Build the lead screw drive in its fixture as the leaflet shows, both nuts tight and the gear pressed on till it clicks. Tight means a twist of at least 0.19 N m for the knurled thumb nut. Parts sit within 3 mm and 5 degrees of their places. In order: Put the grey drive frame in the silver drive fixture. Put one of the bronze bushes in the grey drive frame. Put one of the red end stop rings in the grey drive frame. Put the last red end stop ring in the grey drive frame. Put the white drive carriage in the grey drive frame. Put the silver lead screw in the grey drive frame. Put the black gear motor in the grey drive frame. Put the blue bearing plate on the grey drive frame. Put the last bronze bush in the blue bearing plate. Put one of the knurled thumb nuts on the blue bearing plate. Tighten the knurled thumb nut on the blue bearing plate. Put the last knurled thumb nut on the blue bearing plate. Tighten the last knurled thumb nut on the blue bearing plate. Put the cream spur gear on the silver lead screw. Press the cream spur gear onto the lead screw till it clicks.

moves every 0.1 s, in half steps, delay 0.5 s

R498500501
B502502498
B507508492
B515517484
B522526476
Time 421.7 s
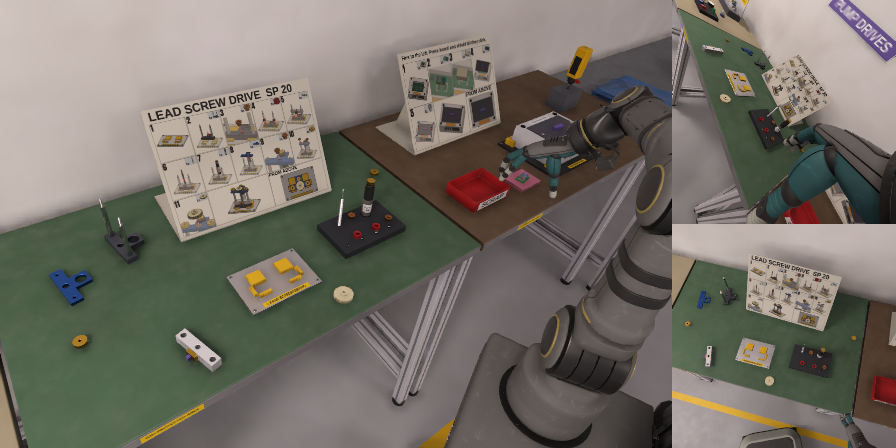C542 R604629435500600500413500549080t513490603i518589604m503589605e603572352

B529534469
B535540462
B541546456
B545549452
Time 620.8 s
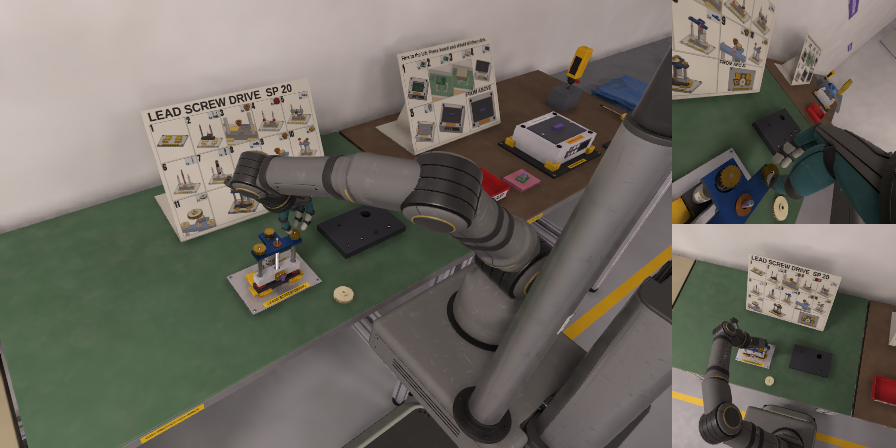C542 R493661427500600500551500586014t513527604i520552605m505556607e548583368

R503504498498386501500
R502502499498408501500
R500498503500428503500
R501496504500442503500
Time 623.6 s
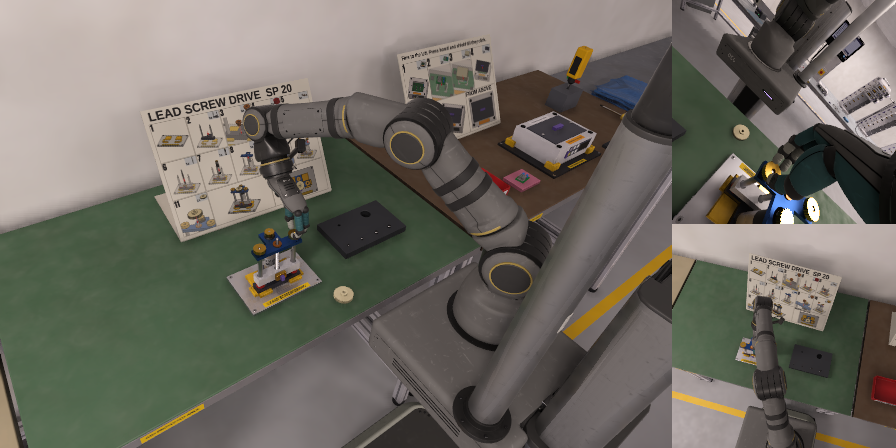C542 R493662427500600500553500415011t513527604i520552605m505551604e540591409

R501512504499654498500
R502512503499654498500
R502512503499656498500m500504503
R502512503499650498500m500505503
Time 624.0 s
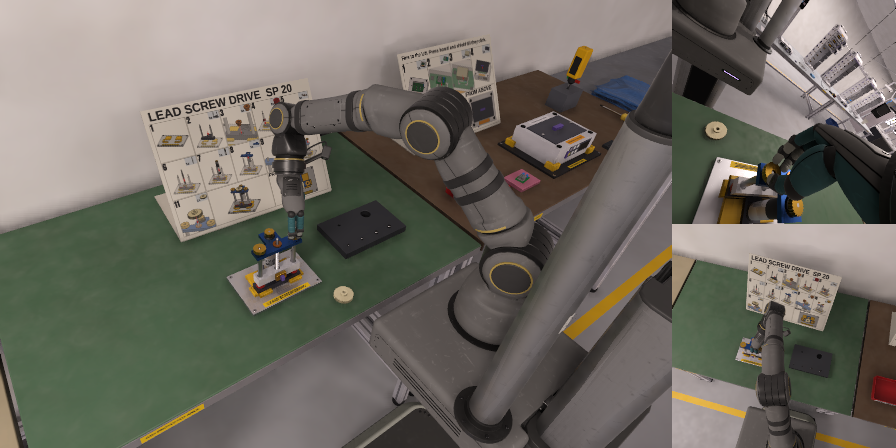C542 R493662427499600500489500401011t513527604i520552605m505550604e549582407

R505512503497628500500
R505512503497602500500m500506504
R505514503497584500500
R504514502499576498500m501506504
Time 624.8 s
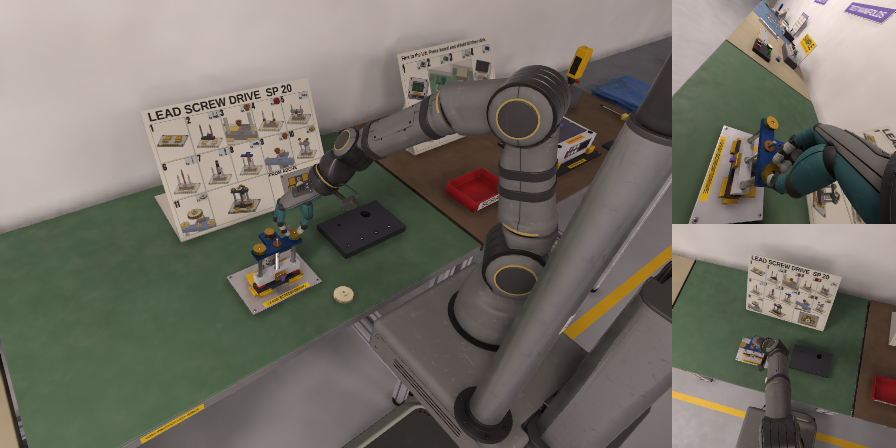C542 R492662427500600500400500505011t513527605i520552605m505550604e572569393

R502514499497554500500e475506446
R504514499498558501500m500509504
R504514499498582501500t500500499
R504512499500610500500m500510504
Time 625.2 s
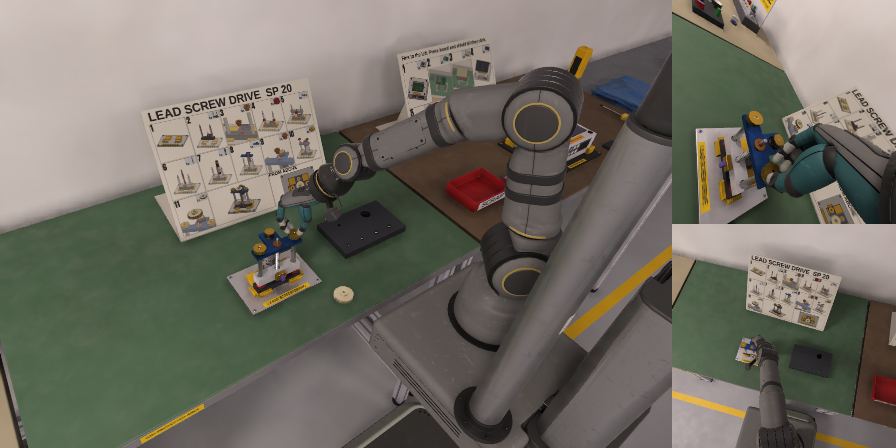C542 R493662427501600501409500541011t513528605i520552605m506550604e573568390

R503512500500636500500m500510505
R503510500501648502500
R501510502500652503500m501510505
R503512500500654503500t501500501m501510505
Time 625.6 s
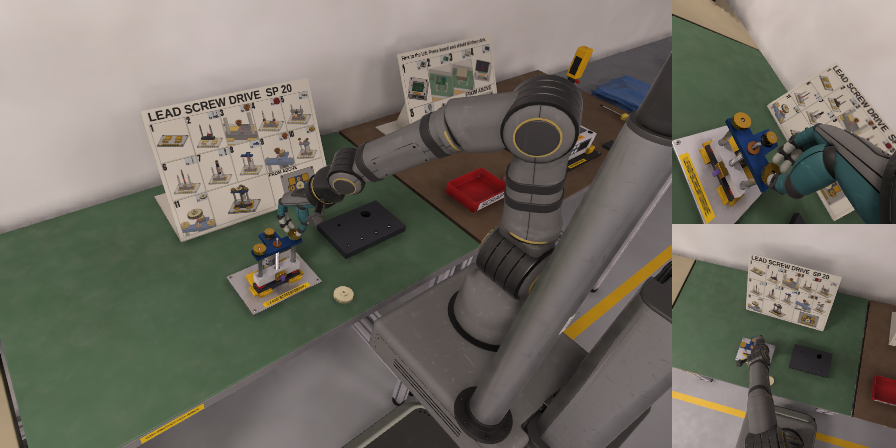C542 R492662427500600500424500565011t512527605i520552605m505550604e569570380

R501512502498654501500
R503514500498654501500m500510504
R503514500498652501500
R503514500498646501500
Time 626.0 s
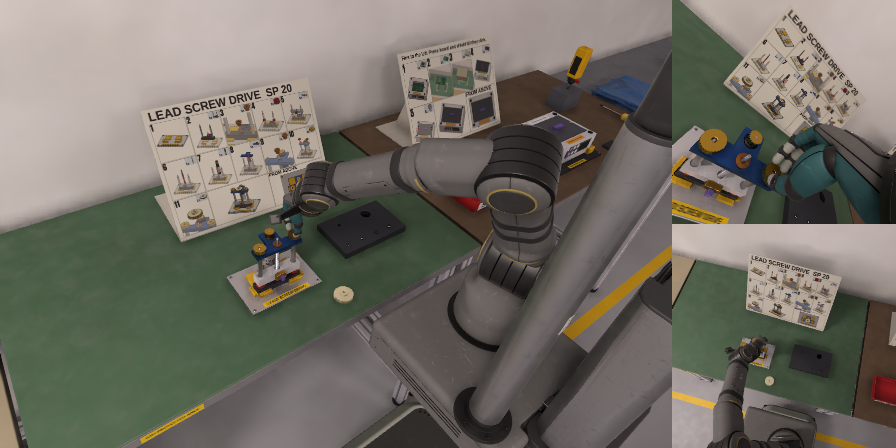C542 R492662427501600500485500599012t512527604i520552605m505551605e554582360

R501514502497610500500
R500514500497566500500
hold
hold
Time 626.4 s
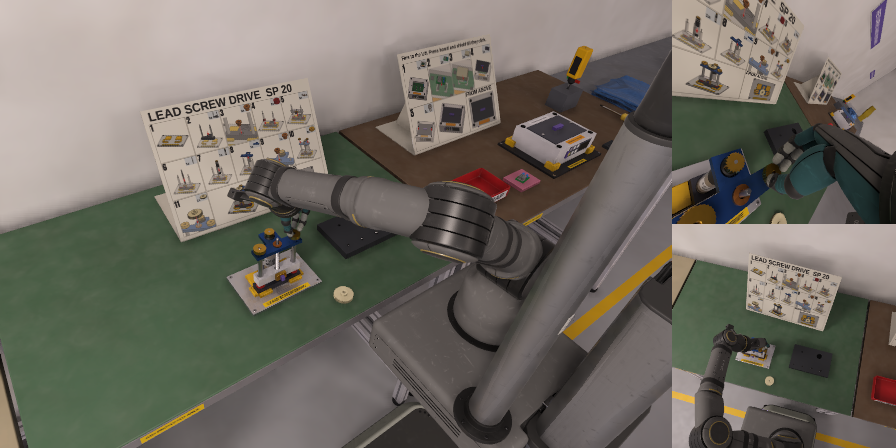C542 R492662427500600501564499577012t513527605i520552605m506552605e537597361

Rm500508504
hold
R500510503500496503500
R500500503500482503500
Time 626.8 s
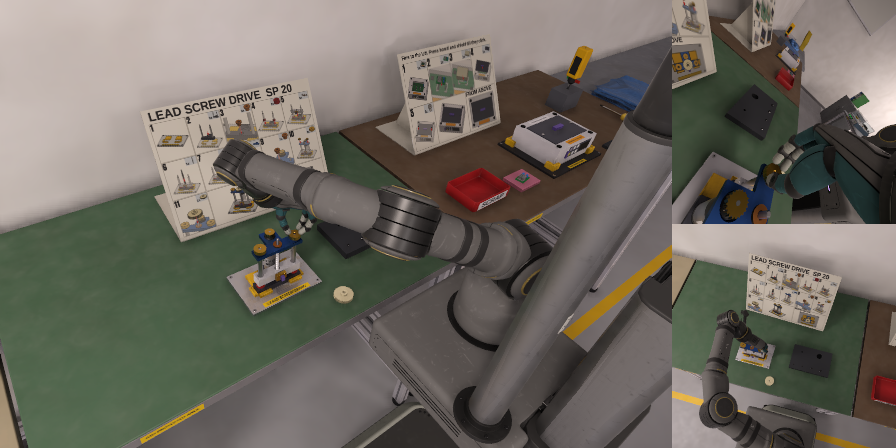C542 R493662427501600500595499531012t513527605i520552605m505552605e530603370

R501494502500456503500
R501494502500416503500
R504496502500384503500m500506503
R503496500500362503500m500497499
R501498502501354502500m500493497
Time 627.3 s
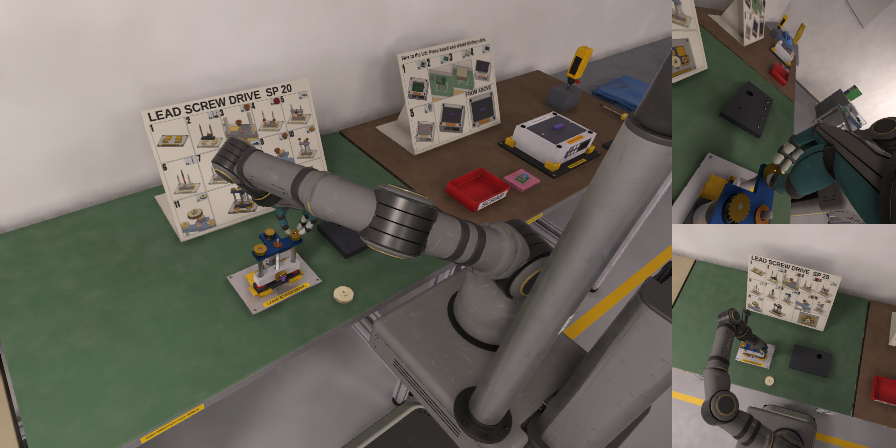C542 R493662427501600500595499530012t513527605i520552605m505553605e530603370

R501500502501350502500m500493497
R501502502501350502500m500496498
R503502500500350500500
R503504500498354501500
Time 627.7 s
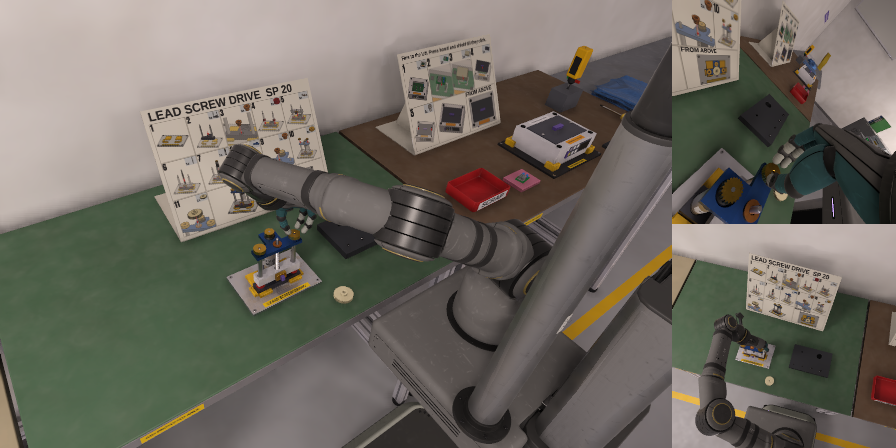C542 R492661427500600500573500569016t513527605i520552605m505559609e539594361

R503504498498358501500
R503506498498368501500
R502504499498392501500
R501498502500418503500
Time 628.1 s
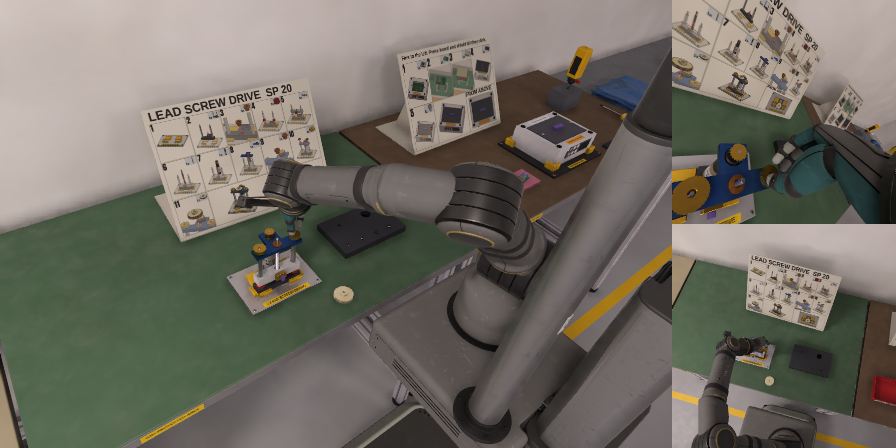C542 R492660427500600500499500600012t513527605i520552605m505552606e557579362

R501496502500436503500m500501500
R501496502500444503500
R502496503500444503500
R500496503500432500500
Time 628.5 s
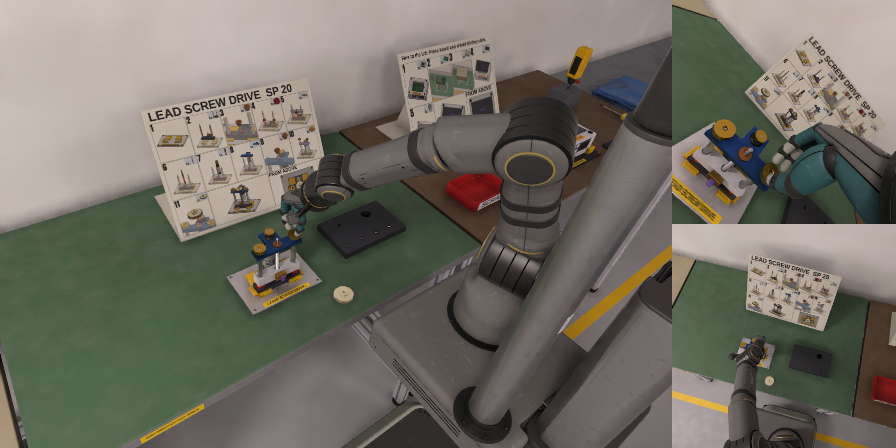C542 R493662427502600500429501571012t513527605i520552605m505551605e571569383

R498496501498418501500
R497496502500406503500
R497496502498390504500
R497498502500374503500
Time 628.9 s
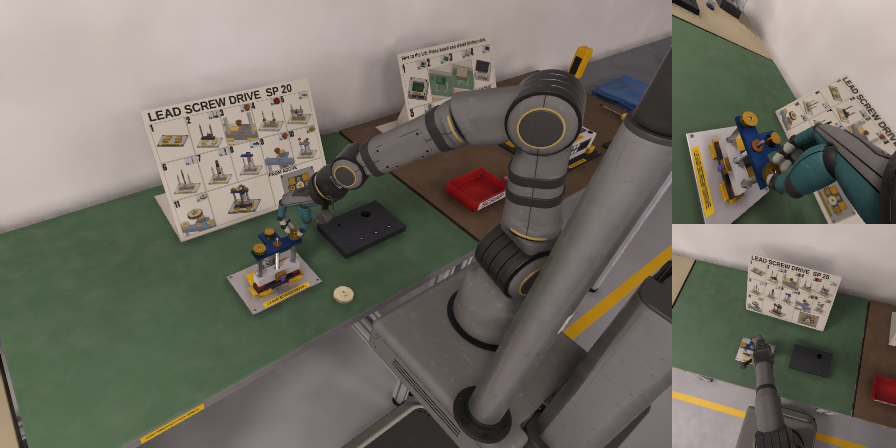C542 R493662427501600500409501540012t513527605i520552605m505552605e574568390

R498500504500360503500
R500500503498354501500
R502500503497350500500
R504502502499350498500
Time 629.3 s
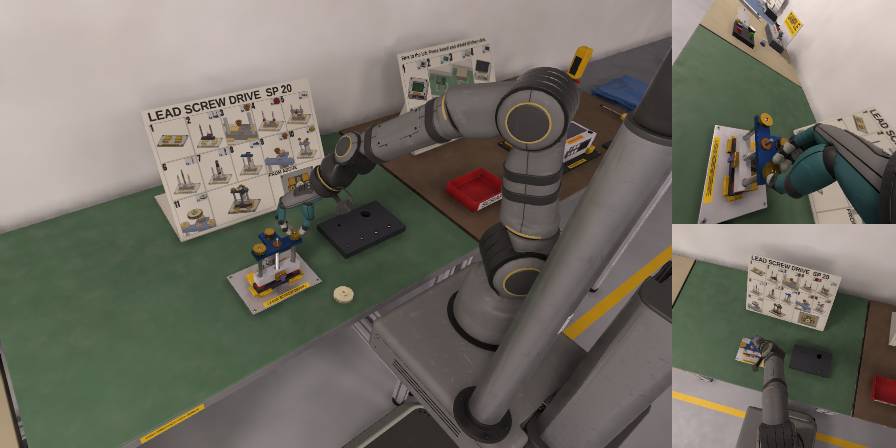C542 R493661427501600500400501497012t513527605i520552605m505552605e569570393

R504502502499350498500e416570539
R502502503499352498500
R501500502499352498500
R501500502499356498500
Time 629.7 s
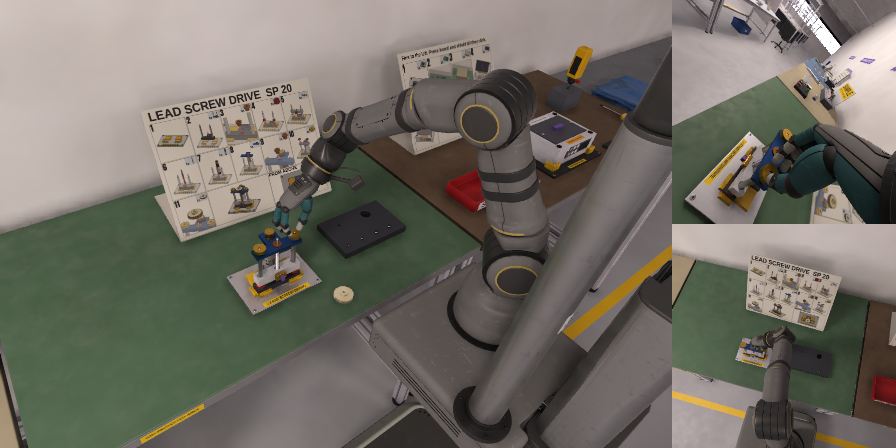C542 R492661427500600501429500430012t513527605i520552605m505552605e555576400

R501506502500396500500
R501512502500450500500
R501516502500522500500e500498497
R501514502502582499500e522476498
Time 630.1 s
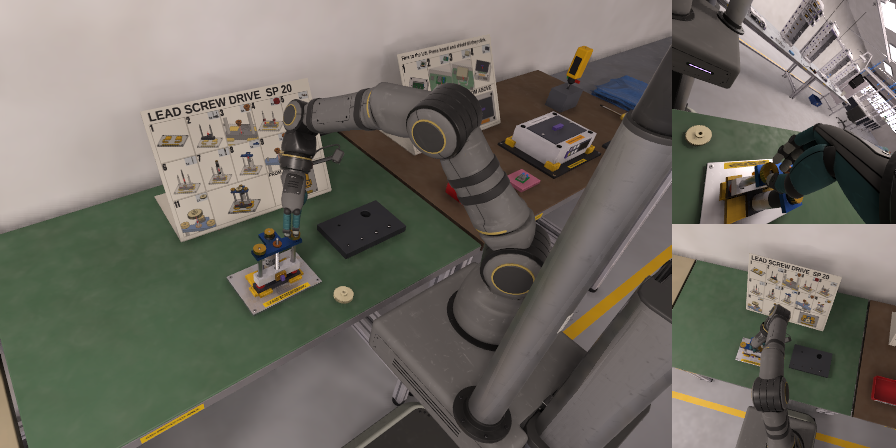C542 R492661427500600500504500400012t513527605i520552605m505552605e543587406

R502512503502624499500e542456495
R501512504500646500500m500501502e557442488
R501512504500652500500e568434476
R501512504499654498500i500500501m500502503e575432466
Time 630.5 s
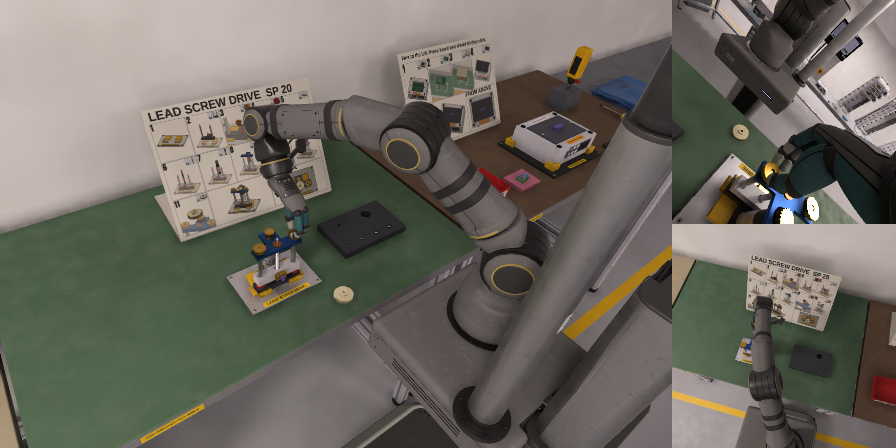C542 R492662427500600500555500416012t513527605i520552605m505551605e538592407

R501512504499654498500t500501500e582434458
R502512503499656498500m500503503e587440451
R502512503497656500500m500504503
R502512503497654500500
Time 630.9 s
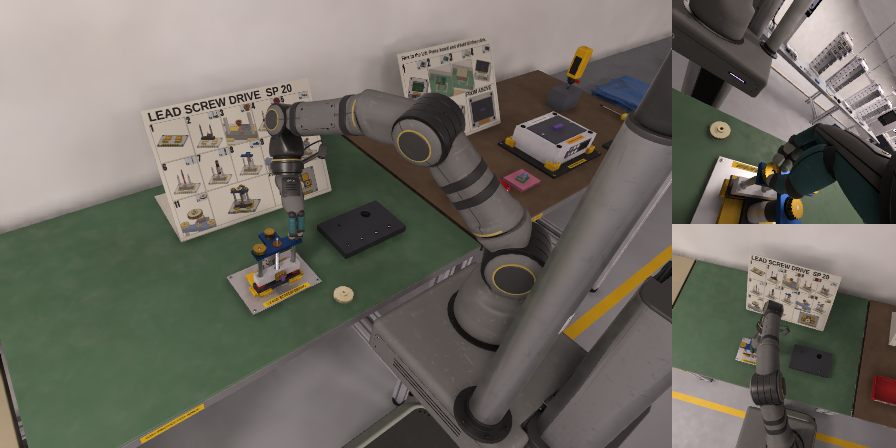C542 R493662427499600500496500400012t513527605i520552605m505550604e546584405

R505512503497638500500i501500500m501506504
R505512503497616500500
R505514503499598498500t500502499i500500499m501507504
R506514501499588498500e519494472
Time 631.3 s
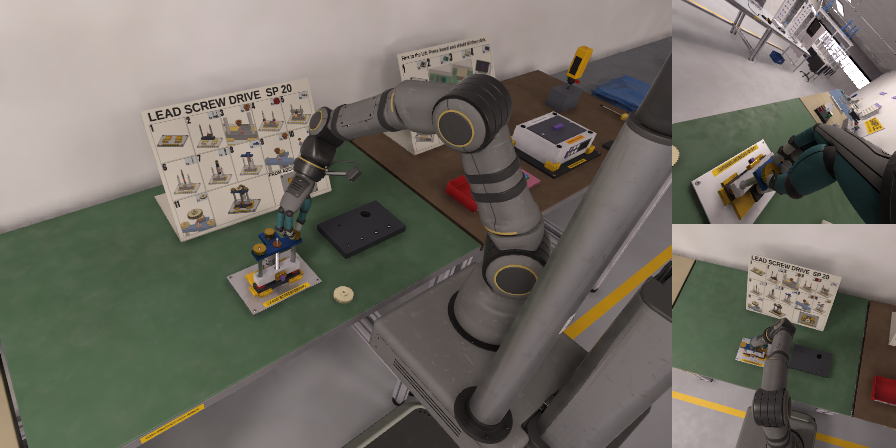C542 R492662427500600501423500436011t513526605i520552606m505549604e560574397

R504514499499578498500m500507504e503498465
R502514499498572501500m500507504
R502514499498566501500m500508504
R502512499498566501500m500509505e467514417
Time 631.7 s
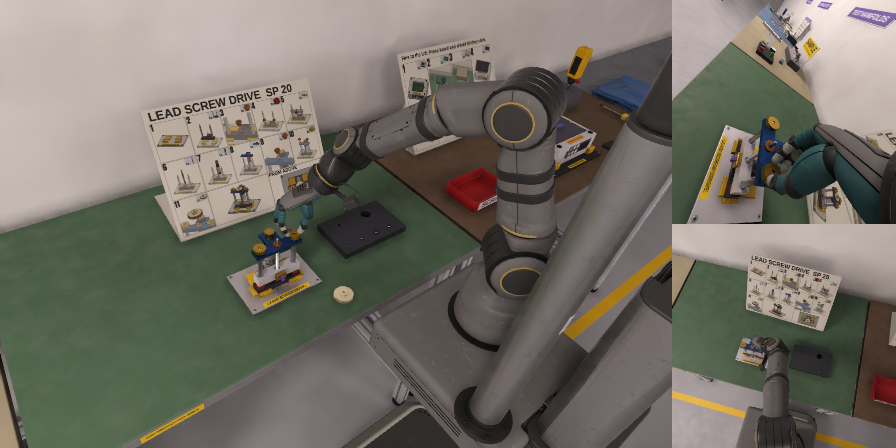C542 R492662427500600501400500504011t512527605i521552606m506550604e571569392

R504512499498576501500
R503512500498600501500t501501500
R503510500498626501500m500510506
R502510499501644502500t502500501m501511506
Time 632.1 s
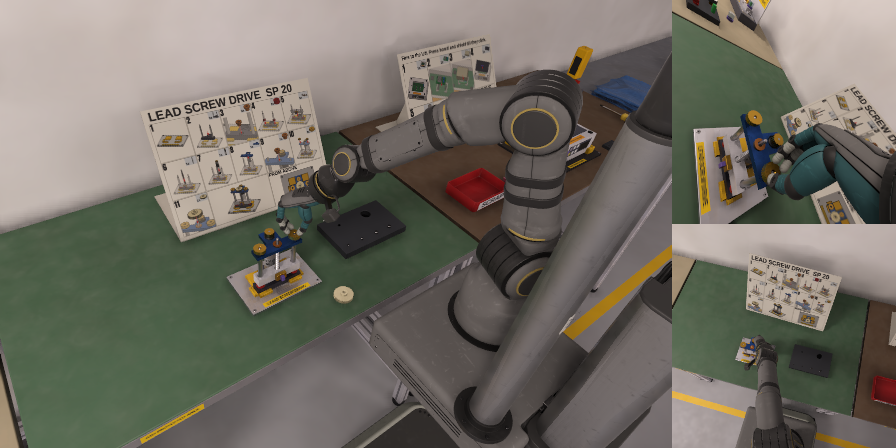C542 R492662427501600501410500544011t512527604i520552605m505549604e570569385

R502510499501652502500
R502512499501654502500m501511505
R501514502500654503500t499500500m500511504
R501514502500654503500t499500500m500510504
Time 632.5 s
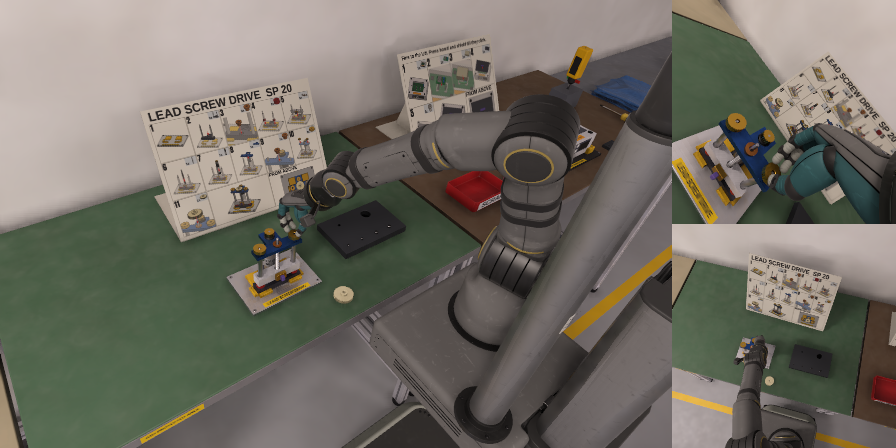C542 R493662427501600500438501578011t512527604i520552605m505550604e561576364

R502514503498652501500
R502516503498652501500
R502514503498636501500
R501514502498594501500
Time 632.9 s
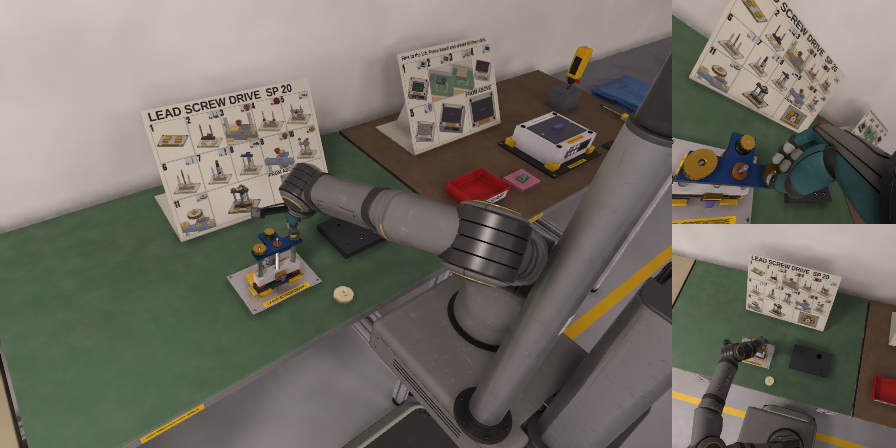C542 R492662427500600500514500599012t513527605i520552605m506552606e545599349

R501514502m500508504
hold
hold
Rm500509503
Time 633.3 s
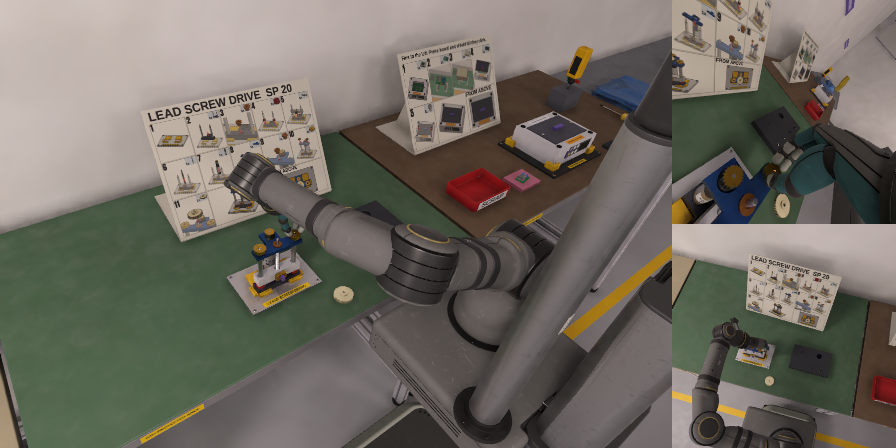C542 R492662427500600501583499556012t512527605i520552605m505552606e530609361

hold
R498506501498490501500
R498496501498476501500m500508504
R500494500500440503500
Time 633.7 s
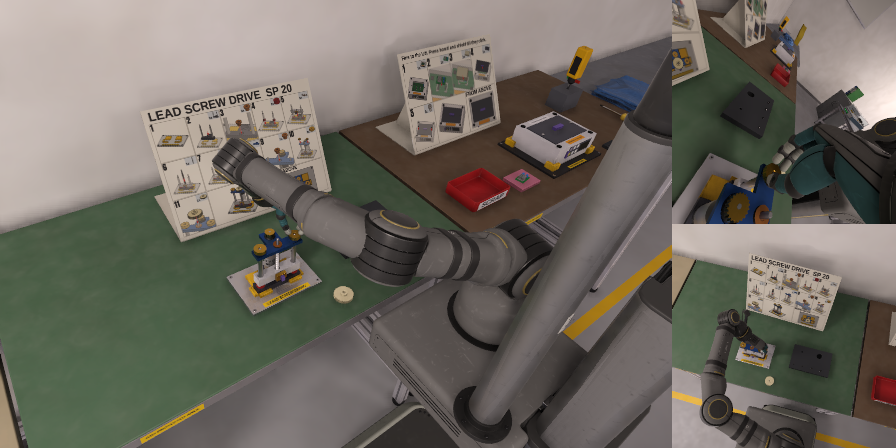C542 R493662427501600501596499529012t512527605i520552605m505552606e528611366

R501494502500402503500e553466422
R504496502500372503500m500505502
R504496502500358503500m500495498
R502498503501354502500m500493497
R502500503501352502500m500494497
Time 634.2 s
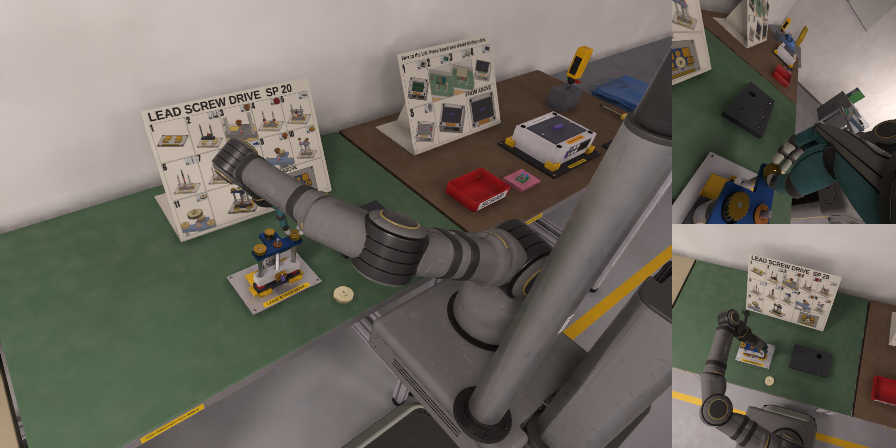C542 R492662427501600500593499536013t512527605i520552605m505554606e529610364

R502500503501350502500m500497498
R504500502501350502500
R504502502501350502500
R503506500498354501500
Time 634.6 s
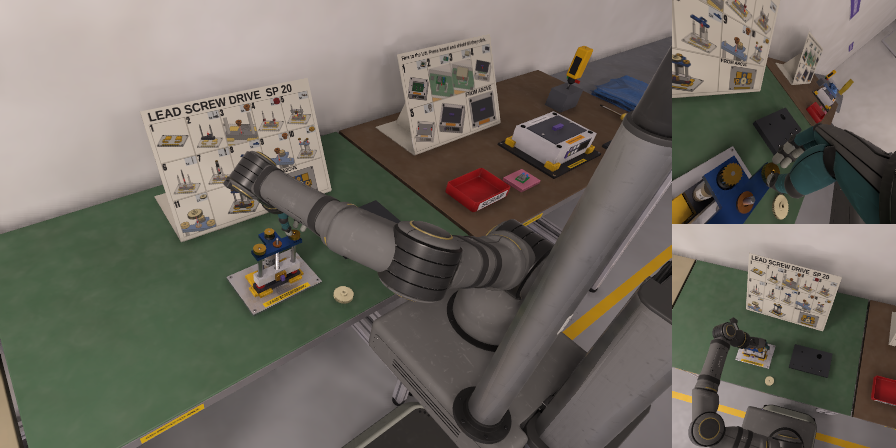C542 R492661427500600499550501586014t512527605i520552605m505556608e542600351

R503506500500376503500
R500502500500404503500
R500496500501428504500
R500494500500440503500
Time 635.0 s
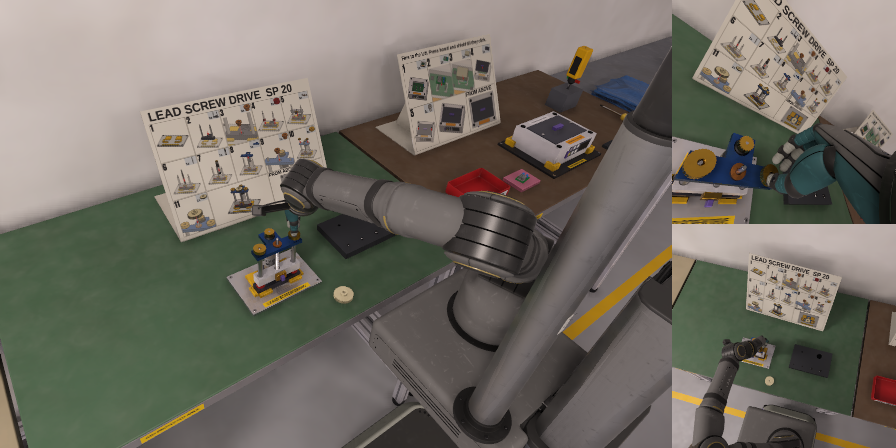C542 R493661427501600499470501596012t512527605i520552605m505552605e559581358

R501494502500446503500
R502494503498440501500
R501496502498426501500
R498496501498412501500
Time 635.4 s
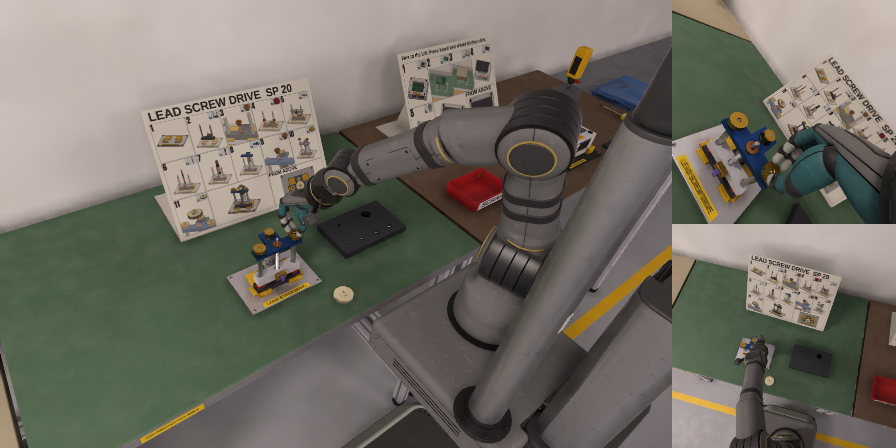C542 R493662427501600500418501557012t512527605i520552605m505551605e571569384

R497498502500396503500
R495498504500378503500
R498500504500362503500
R501500504498354501500
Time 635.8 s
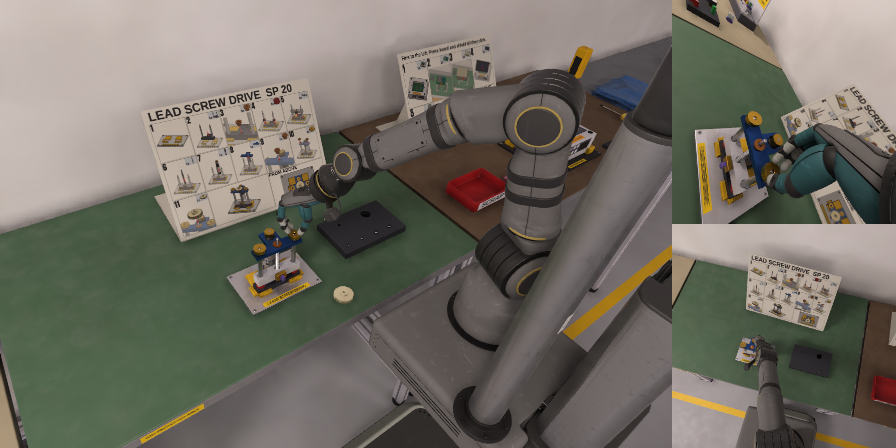C542 R493661427501600500404501528012t512527605i520552605m505552605e573569390

R502500503498352501500
R504502502497350500500
R504502502499350498500
R502502503499350498500
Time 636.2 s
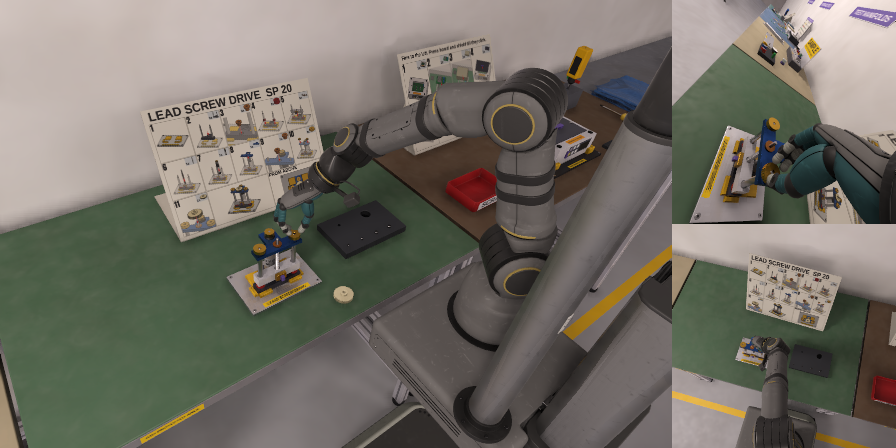C542 R493661427501600501404501471012t512527605i520552605m505552605e563572394

R502500503499352498500
R501500502499354498500
R501504502499378498500
R501512502502426499500
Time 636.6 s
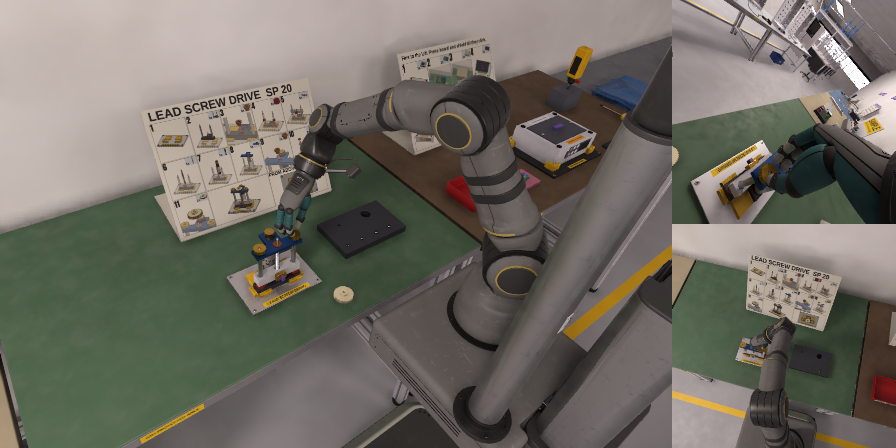C542 R492661427499600501456500410012t512527605i520552605m505552605e548581402

R501516502502492499500
R503514500502562499500
R502512503500612500500
R501512504500642500500m500501502
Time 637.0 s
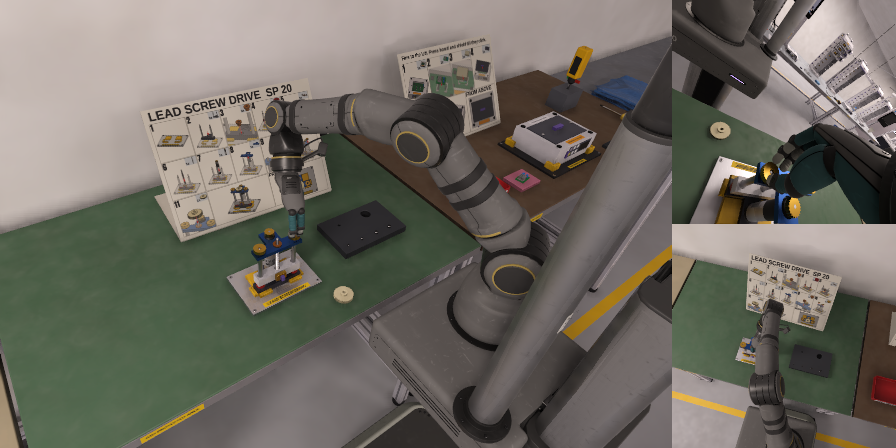C542 R493661427500600500536500407012t512527605i520552605m505552605e539591406

R501510504500652500500
R500510503499656498500t501500500i500500501
R501510504499656498500m500502503
R501510504499658498500m500503503
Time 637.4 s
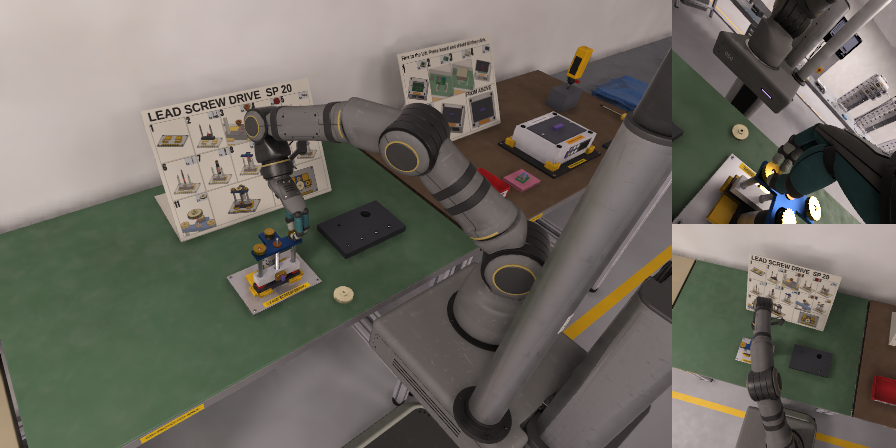C542 R493662427500600500540500408012t512527605i520552605m505551604e540590406

R502510503499658498500t501501499
R502512503499658498500m500505503
R505512503497646500500m500506504
R505510503498622501500
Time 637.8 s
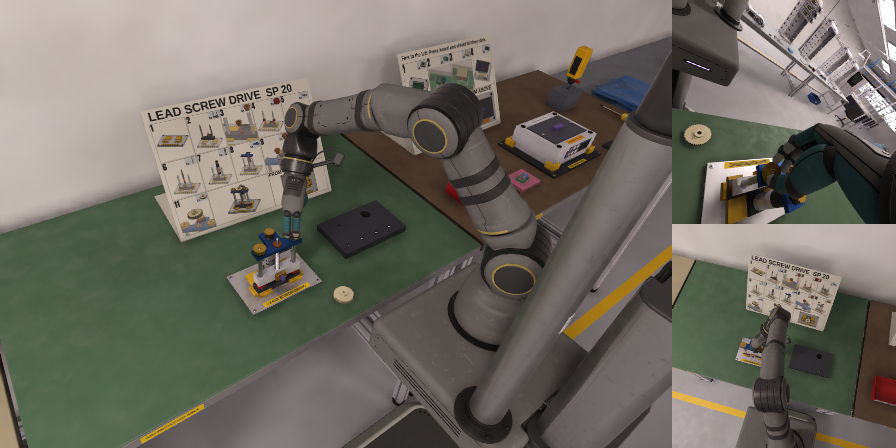C542 R492662427499600501462500408011t512527605i520552605m505550604e552579403

R507512502498598501500t501502500i500500499m501507504
R506512501499582498500m501508504e520492471
R506512501499574498500m501508504e505496468
R503512500497570500500t500501500m501508504
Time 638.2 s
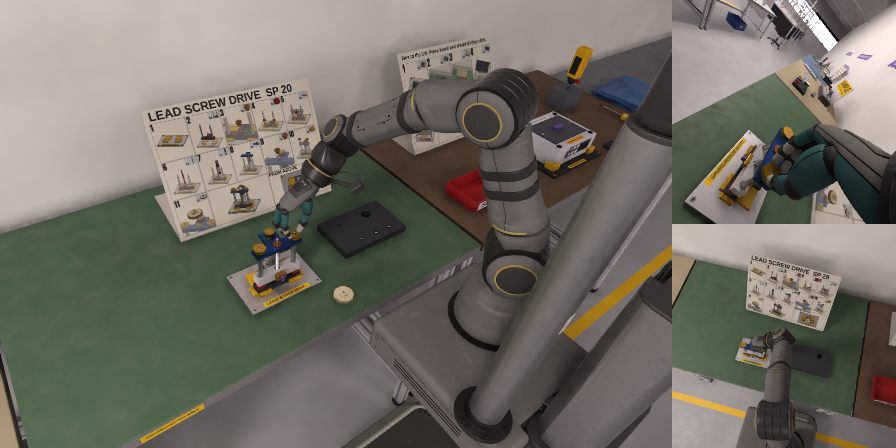C542 R492662427500600501405501468012t513526604i520552606m505548604e566571395

R502512499498566501500m500508505
R502512499498562501500m500509505
R502512499498560501500e466518415
R503512500498564501500m500510505e461526403
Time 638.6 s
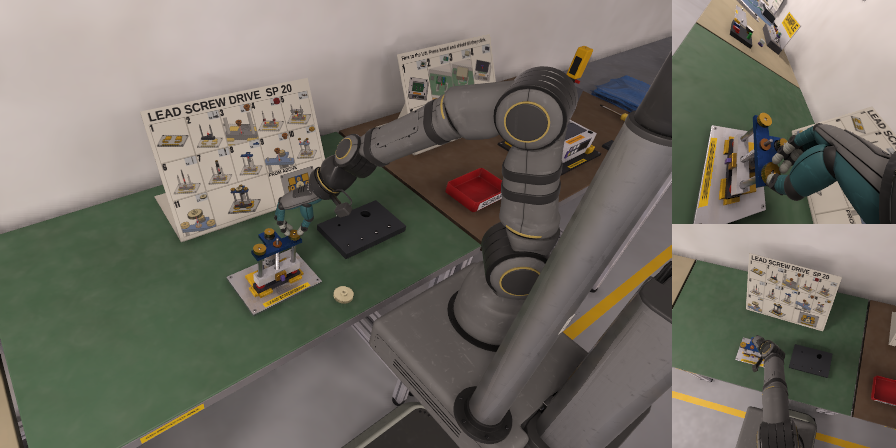C542 R493662427500600501402500522011t513527604i520552605m505550604e572569390

R503512500498588501500t501501501m500511506e441554365
R503510500498616501500
R503510500500640500500m501512506
R500512500501652502500t501500500
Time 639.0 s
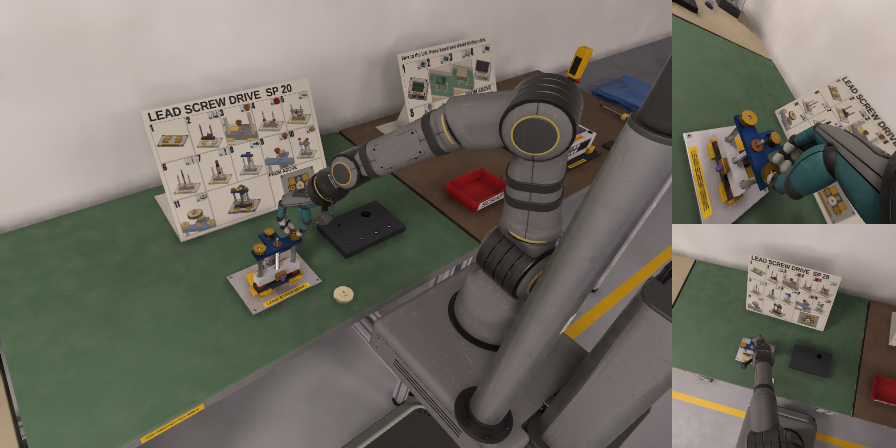C542 R492662427500600501416500554011t512527604i520552605m505549604e569570381

R500512500500656503500m501512505
R501514502500656503500
R503514500498656501500t500499500
R504514502498650501500
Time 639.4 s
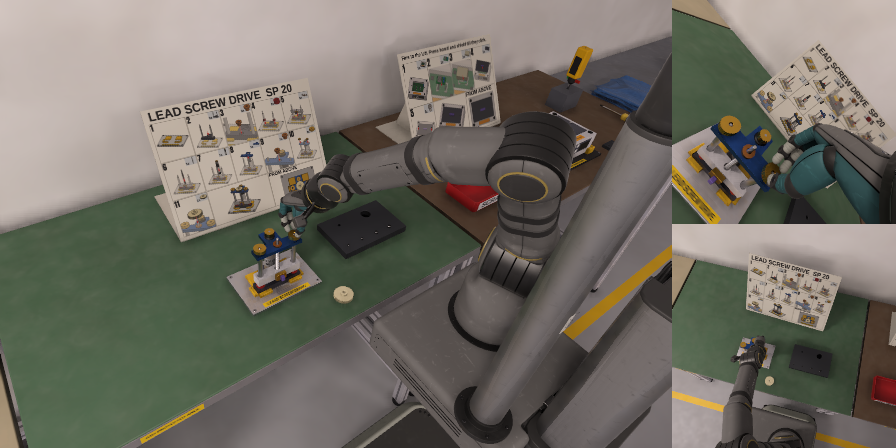C542 R493662427501600500451500587010t512528605i520552605m505550605e558581358

R503514500500614500500m500510503
Rm500509503
R503514500498528501500
hold
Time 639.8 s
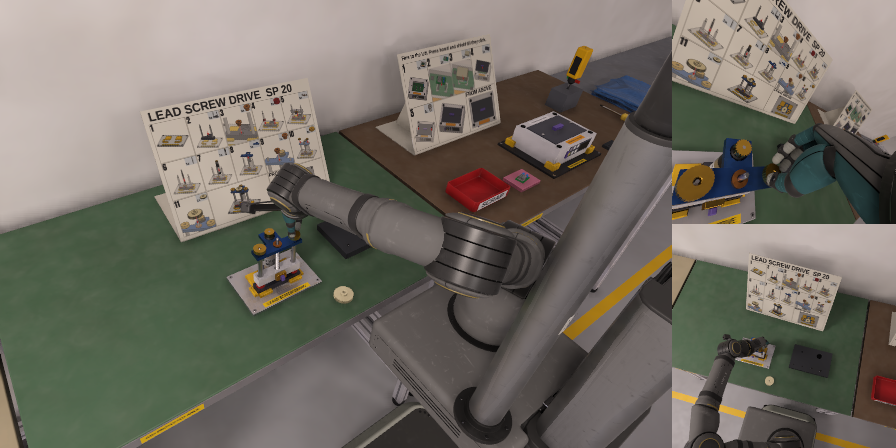C542 R492662427500600500532500595011t513528605i520552605m506552606e541601350

R501514502m499508504
hold
R501510502497496502500m499508504
R501500502497484502500m500507504
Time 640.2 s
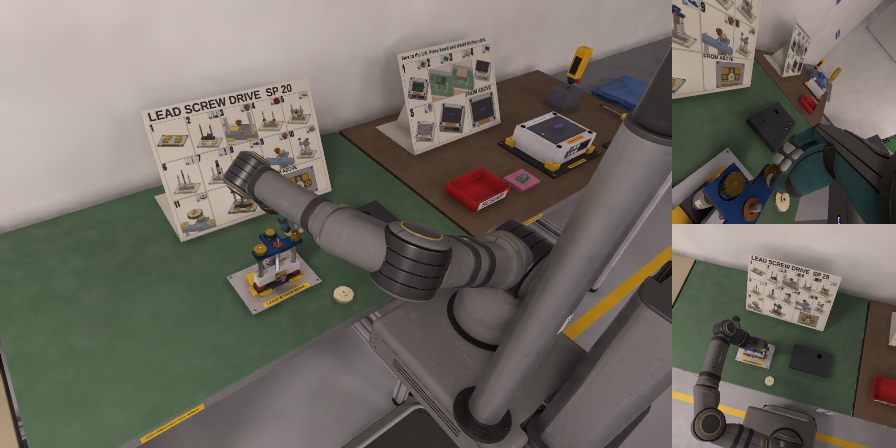C542 R492662427501600501579498562013t513527605i520552605m506553606e532608358

R500494500497456502500
R501494502500416503500
R501496502500382503500m500506502
R504496502500362503500m500496498e599418454
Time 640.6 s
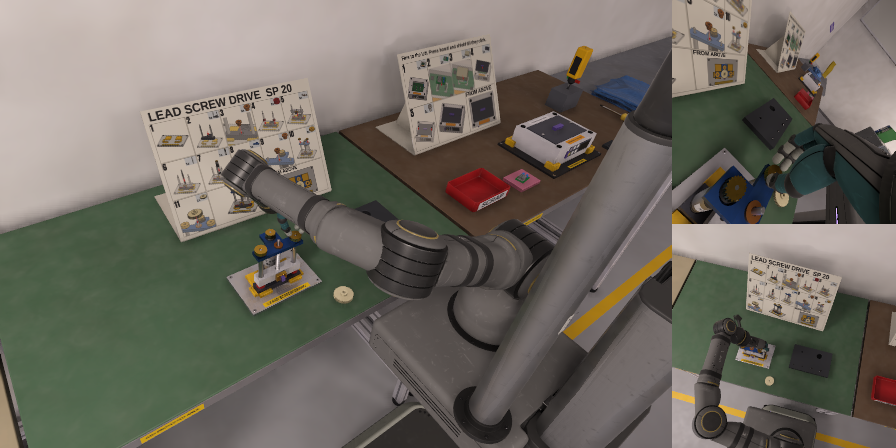C542 R493662427501600501580499560012t513527605i520552605m505553605e532608358

R503498500500354503500m500493497
R504500502501350502500m500494497
R504502502501350502500
R505504503501350502500
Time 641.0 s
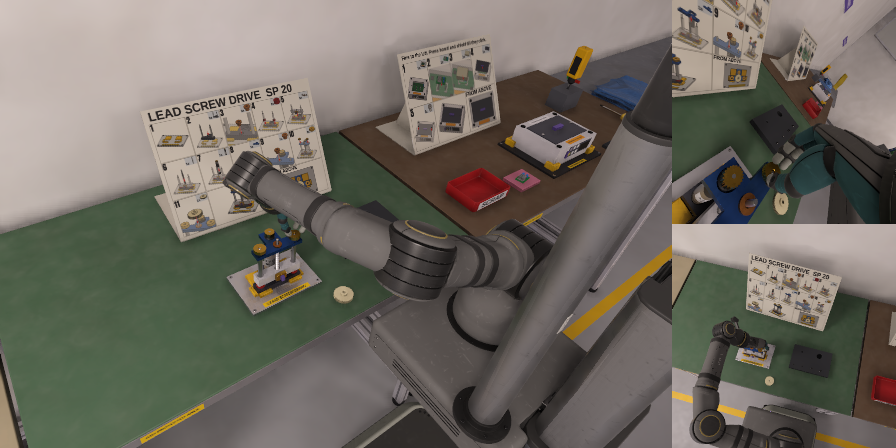C542 R492661427501600500560500580015t513527605i520552605m505559609e539602352

R504504502500362503500
R501504502500388503500
R500502500500414503500
R501498502500432503500
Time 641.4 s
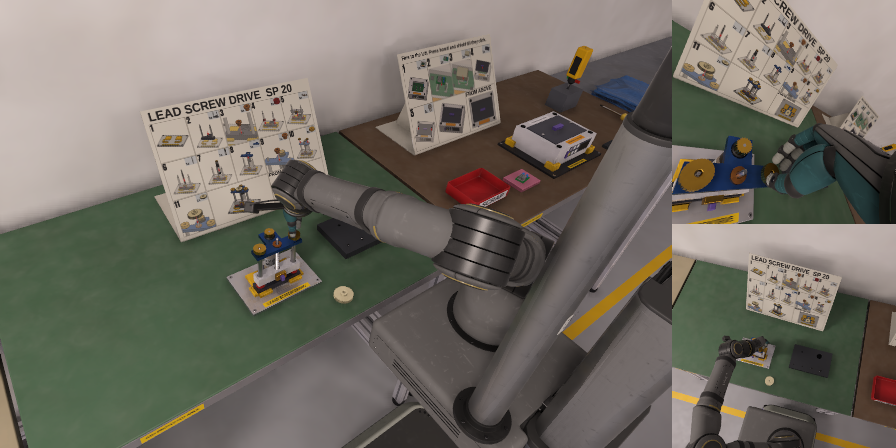C542 R492661426501600499484501599012t513527605i520552605m505553606e556585354

R501494502498438501500
R502494503498436501500
R500494503498428501500
R498496501500420503500
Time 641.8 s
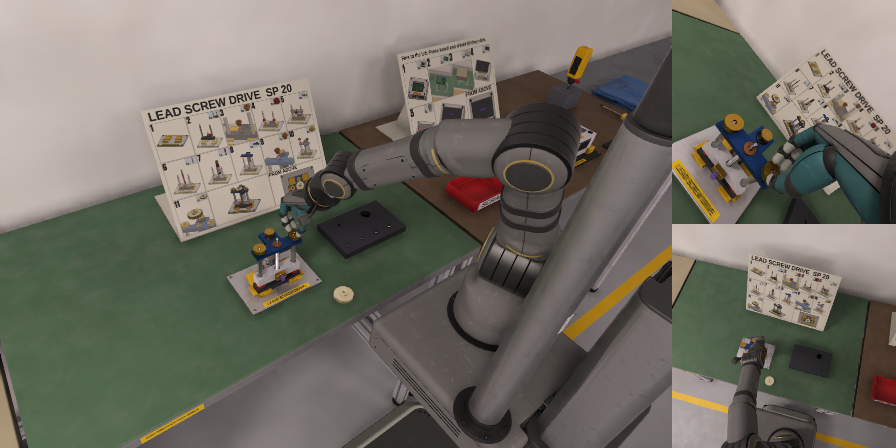C542 R493662427501600500422501563012t513527605i520552605m505552605e570569381

R497496502500412503500
R497498502500394503500
R498498504500376503500
R498500504500360503500
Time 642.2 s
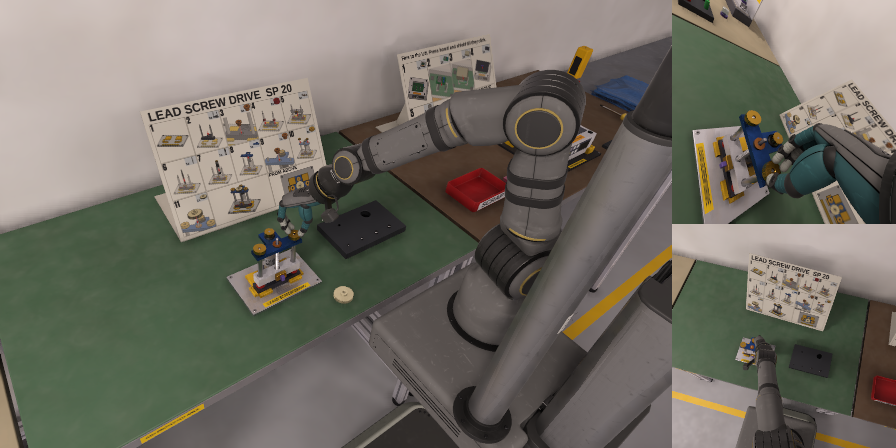C542 R493662427502600500405502532012t513527605i520552605m505552605e573569390

R501500504498352501500
R502502503497348500500
R502502503499348498500
R502502503499350498500e413572539
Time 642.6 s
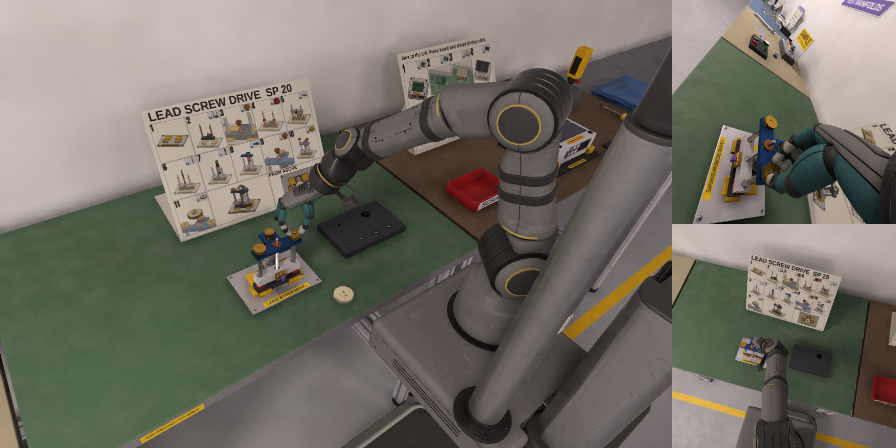C542 R493661427501600500402501482012t513527605i520552605m505552605e565571393

R502502503499350498500
R501500502499350498500
R501502502499356498500
R500506500499392498500e467542511
